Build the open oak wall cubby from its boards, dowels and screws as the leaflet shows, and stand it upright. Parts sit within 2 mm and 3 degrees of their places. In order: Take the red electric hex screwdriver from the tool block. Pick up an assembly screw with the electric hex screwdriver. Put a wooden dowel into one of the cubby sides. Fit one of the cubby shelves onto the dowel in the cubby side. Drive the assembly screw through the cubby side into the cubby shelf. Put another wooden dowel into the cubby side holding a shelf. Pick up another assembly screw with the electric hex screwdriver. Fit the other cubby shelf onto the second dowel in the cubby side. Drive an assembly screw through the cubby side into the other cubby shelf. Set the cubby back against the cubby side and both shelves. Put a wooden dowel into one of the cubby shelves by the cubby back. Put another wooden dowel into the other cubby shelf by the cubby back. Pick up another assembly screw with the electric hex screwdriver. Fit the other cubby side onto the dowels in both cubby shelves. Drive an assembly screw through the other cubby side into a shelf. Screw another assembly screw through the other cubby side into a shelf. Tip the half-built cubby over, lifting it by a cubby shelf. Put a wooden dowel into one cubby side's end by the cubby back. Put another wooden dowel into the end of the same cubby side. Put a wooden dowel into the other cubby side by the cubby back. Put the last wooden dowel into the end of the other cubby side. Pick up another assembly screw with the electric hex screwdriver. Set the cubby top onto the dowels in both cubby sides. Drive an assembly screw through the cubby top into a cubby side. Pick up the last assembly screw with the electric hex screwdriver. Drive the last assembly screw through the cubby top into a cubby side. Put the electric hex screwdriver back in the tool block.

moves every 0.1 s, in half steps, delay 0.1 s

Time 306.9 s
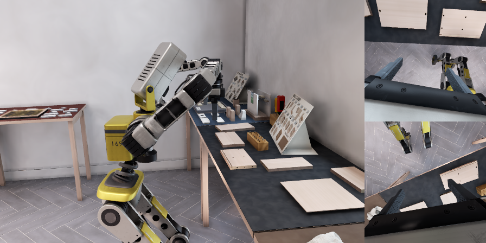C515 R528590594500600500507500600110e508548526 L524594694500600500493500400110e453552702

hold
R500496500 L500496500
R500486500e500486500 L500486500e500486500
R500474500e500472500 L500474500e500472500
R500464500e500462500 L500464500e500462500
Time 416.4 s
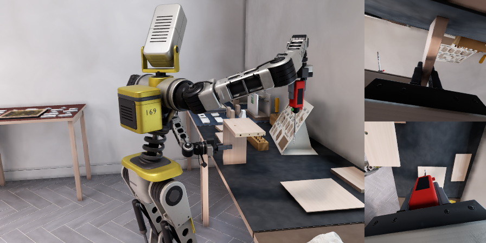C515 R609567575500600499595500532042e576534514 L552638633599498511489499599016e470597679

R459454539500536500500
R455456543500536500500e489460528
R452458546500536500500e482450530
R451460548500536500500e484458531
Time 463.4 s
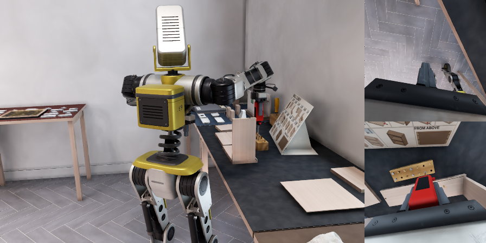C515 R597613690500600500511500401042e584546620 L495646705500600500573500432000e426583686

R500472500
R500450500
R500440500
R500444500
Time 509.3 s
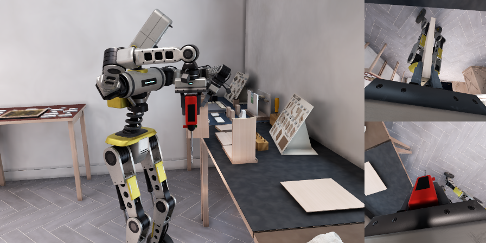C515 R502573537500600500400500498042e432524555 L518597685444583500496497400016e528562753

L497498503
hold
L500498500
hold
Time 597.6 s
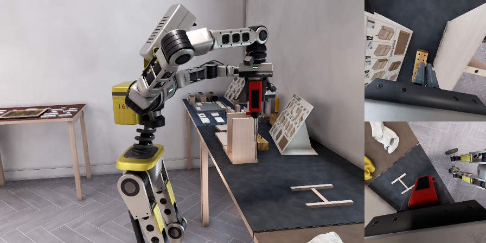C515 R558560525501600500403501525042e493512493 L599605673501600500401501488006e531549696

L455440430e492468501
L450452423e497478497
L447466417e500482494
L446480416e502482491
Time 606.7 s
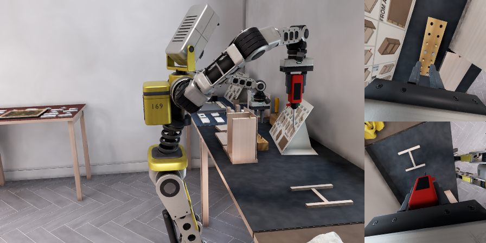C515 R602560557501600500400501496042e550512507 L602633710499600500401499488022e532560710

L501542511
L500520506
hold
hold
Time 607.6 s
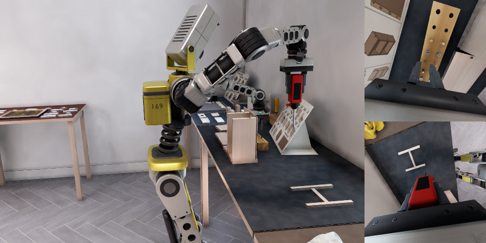C515 R602560557501600500400501496042e550512508 L602645713500600500401500488022e534566709

L500526500e505508494
L499516502e507500495
Le501498498
hold
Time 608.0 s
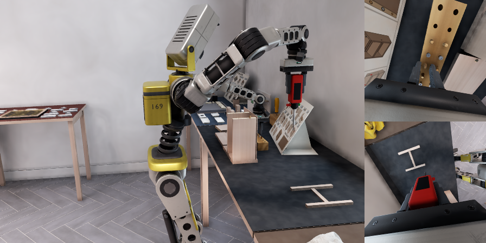C515 R602560557501600500400501496042e550512508 L602649713500600500401500488022e535568707

L500500500500500500478
L500500500
hold
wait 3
L500482500
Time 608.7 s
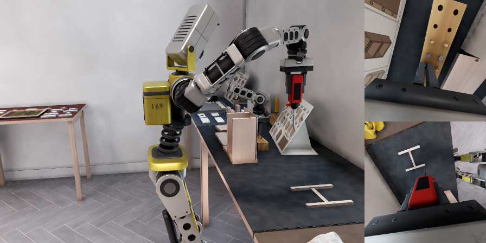C515 R602560557501600500400501496042e550512508 L602649713500600500401500488006e535568707

L498462499
L500442494
L499426489
L497412482
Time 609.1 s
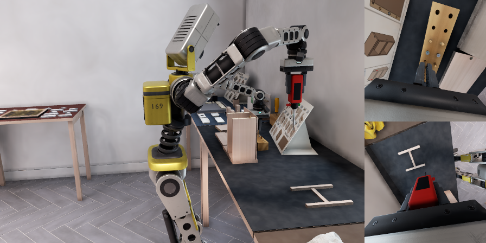C515 R602560557501600500400501496042e550512508 L602642712500600500401500488006e534564709

L494404476
L492402469e488452508
L490404462
L484408457
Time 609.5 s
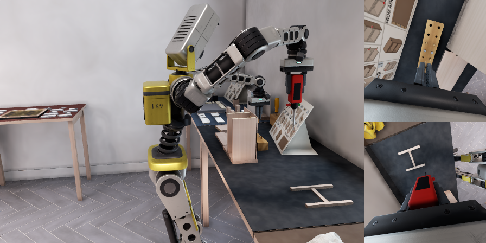C515 R602560557501600500400501496042e550512508 L601621707501600500401501488006e530555712

L478414452
L473420442
L468426436
L462436430e489470501
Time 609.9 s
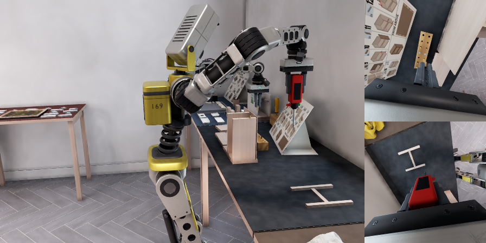C515 R602560557501600500400501496042e550512508 L597602696501600500401501488006e526548713

L456448425
L446466422
L442484421
L439504429
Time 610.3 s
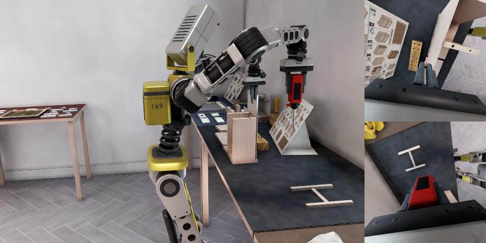C515 R602560557501600500400501496042e550512508 L587590680501600500401501488006e523543714

L439522439
L452530458
L470528477
L485516490
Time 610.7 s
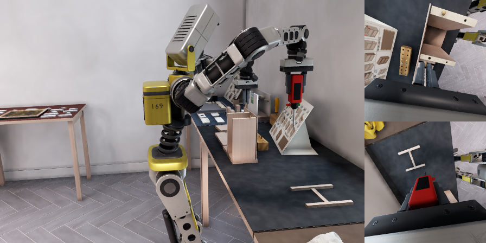C515 R602560557501600500400501496042e550512508 L574593667501600501401501488006e521544715

Le497494500
hold
hold
L502512501
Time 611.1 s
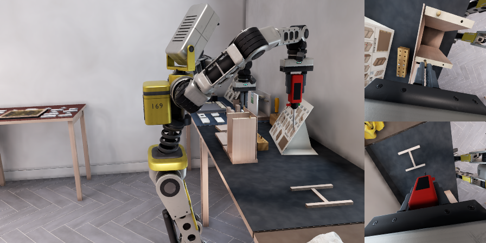C515 R602560557501600500400501496042e550512507 L572595666500600500401500488006e521543716

L502522501
L500526500
L500524500
L500514500
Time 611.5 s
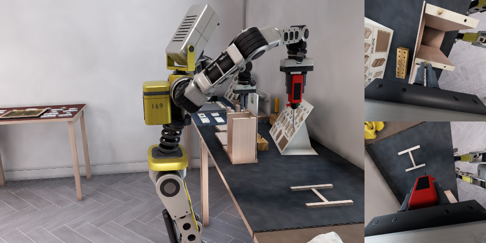C515 R602560557501600500400501496042e550512507 L573599666500600500401500488006e521545716

hold
hold
hold
hold
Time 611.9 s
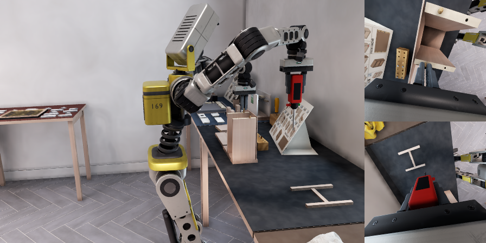C515 R602560557501600500400501496042e550512507 L573600666500600500401500488006e521545716

L500504500
L500500500500500500511
hold
hold
hold
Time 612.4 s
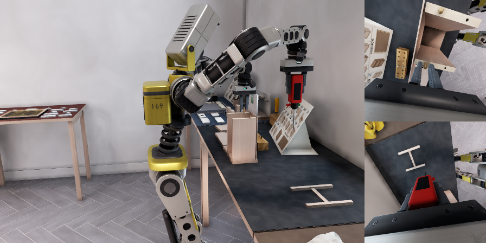C515 R602560557501600500400501496042e550512507 L573600666500600500401500488017e521545716

L500498500
L500492500
L500486500
L500482500
L500484500
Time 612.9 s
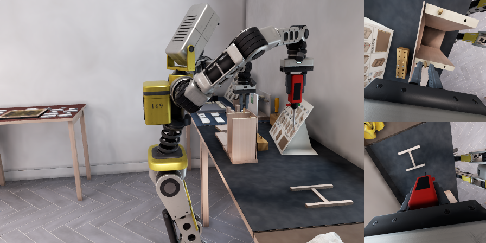C515 R602560557501600500400501496042e550512507 L573598666500600500401500488017e521545716

L500490500
hold
hold
L500500500500500500483
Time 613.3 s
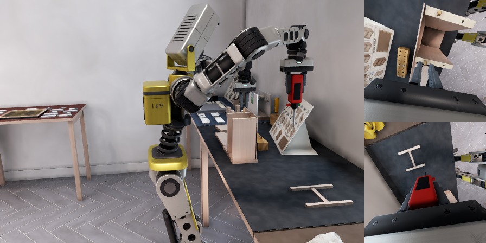C515 R602560557501600500400501496042e550512507 L573596666500600500401500488017e521544716

hold
hold
hold
L499502502
L499512502
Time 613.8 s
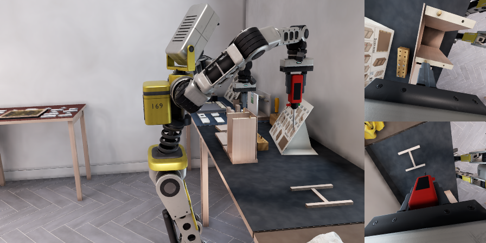C515 R602560557501600500400501496042e550512507 L573596666500600500401500488000e521544716

L500522500
L500528500
L500536500
L500542500
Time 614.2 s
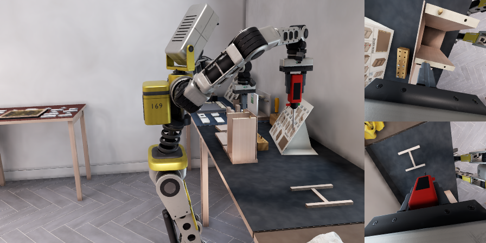C515 R602560557501600500400501496042e550511507 L573599666501600500401501488000e521545716

L500546500
L500542500499500504500
hold
L499536502
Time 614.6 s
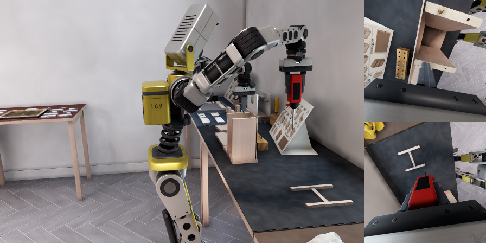C515 R602560557501600500400501496042e550511507 L573601666501600500401501488000e521546716

hold
hold
hold
hold
R515510510 L500504500500500503500e501496498
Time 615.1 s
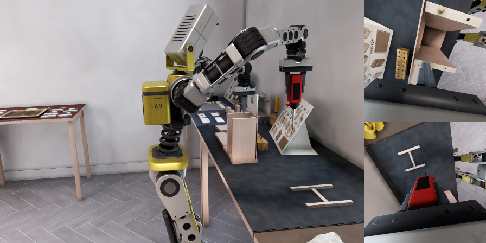C515 R602560557501600500400501496042e550512507 L573601666501600500401501488000e521546716

R530524520500502500500 L503476500500500500500e497482497
R545540528500504500500 L503458500
R552552534500506500500 L498458499
R561562542500506500500 L498478499
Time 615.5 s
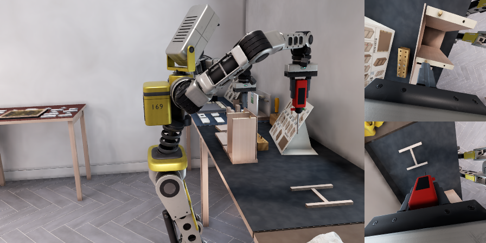C515 R609567562501600500400501498042e554514512 L573595665501600500401501488000e521544716

R567568545500506500500
R567568545500506500500
R566566543501506498500
R564564542500506497500
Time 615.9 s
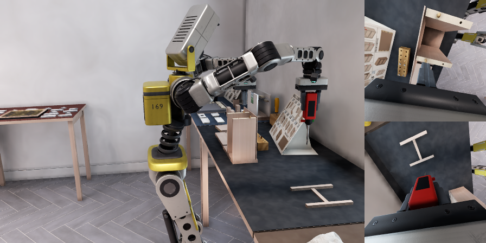C515 R624582571500600500400500503042e565523526 L573593665501600500401501488000e521543715

R560560538498506499500
R545546531500506500500
R530530520
R516512509
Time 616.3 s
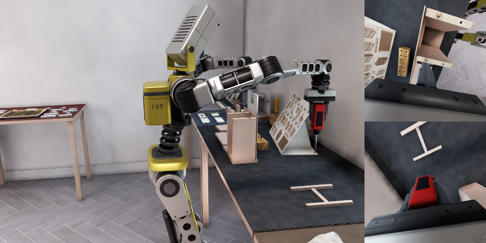C515 R635594579500600500400500507042e572536542 L573593666501600500401501488000e520543715

hold
hold
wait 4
R498496499
hold
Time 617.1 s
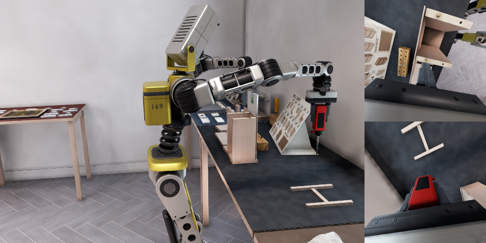C515 R637595580500600500400500507042e573538545 L573593665501600500401501488000e520543715

hold
hold
B500500502
B500500509
B500500519
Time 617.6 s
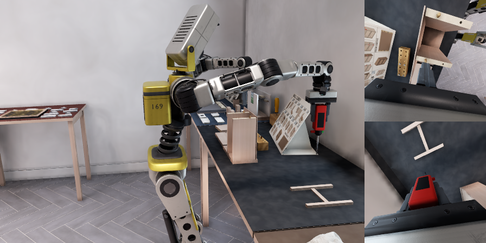C515 R637595580500600500400500507042e573538545 L573593666501600500401501488000e520543716

B500500529
R497498503 L497500503 B500500538
B500500546
R500498503 B500500554
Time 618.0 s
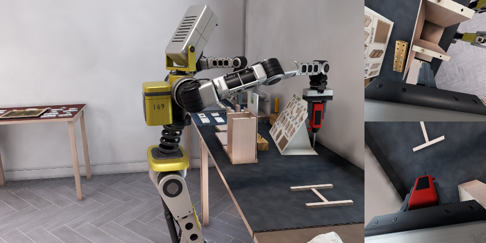C515 R637595593500600500400500499042e577538552 L566593673501600500402501480000e510543718

B500500561
B500500567
R499496502 B500500572
B500500575
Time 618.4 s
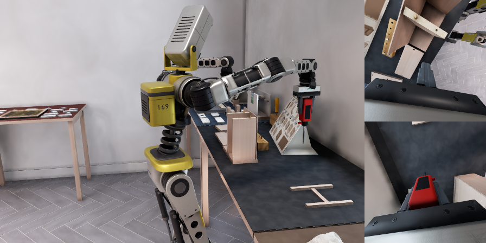C515 R635595622500600500402500480042e583538571 L550593687501600500407501462000e486543721

L499500502 B500500577
B500500579
L498500499500498500500 B500500579
L498500499 B500500577
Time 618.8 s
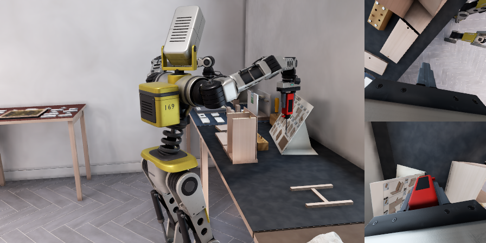C515 R623595657500600500409500458042e585538596 L526593701501600501419501441000e455543718

B500500574
B500500570
B500500565
B500500559
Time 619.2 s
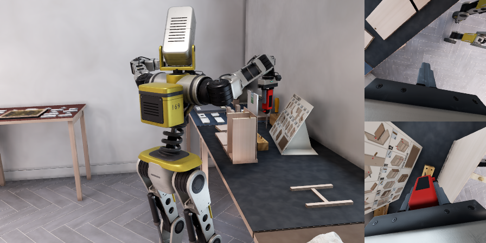C515 R605595688500600500422500438042e582538619 L500593708501600501435501424000e427543709

B500500552
R501498498 B500500544
L503498500 B500500536
R501498498 B500500527
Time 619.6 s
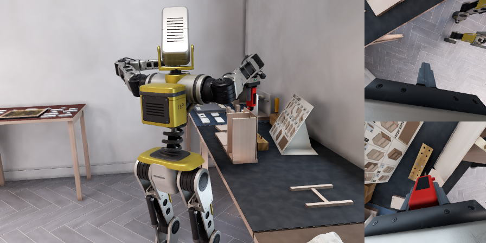C515 R588595707500600500433500426042e576538635 L481593709501600501449501414000e409543698

R501498498 B500500517
R503498497 L501500498500502500500
hold
hold
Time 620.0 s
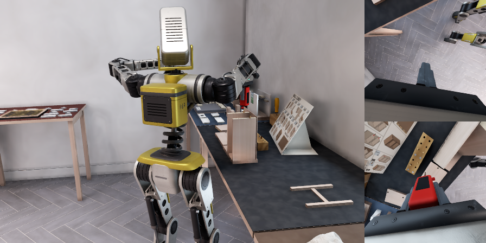C515 R581595712500600500437500422042e574538640 L474593709501600501453501411000e404543694

hold
hold
R510506495
R522514487
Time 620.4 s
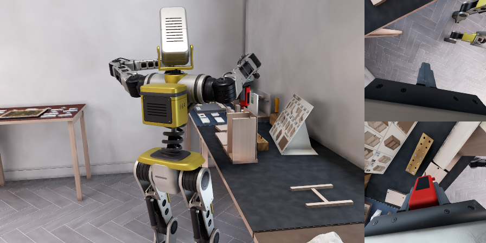C515 R582595712500600500437500422042e574538640 L475593709501600501453501412000e404543694

R538526480
R548532475
R549534474
R542532476
